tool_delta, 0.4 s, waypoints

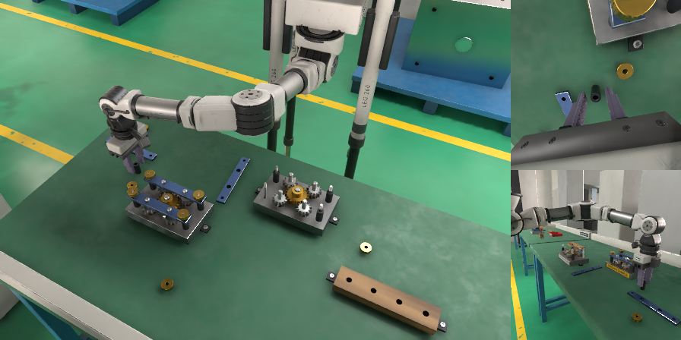R -355 852 830, 0 100 0, -46 0 -89, 34. Base. Camera 887, -1 73 69, 100 1 0

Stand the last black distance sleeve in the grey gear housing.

R500500502500500500476 B500500500
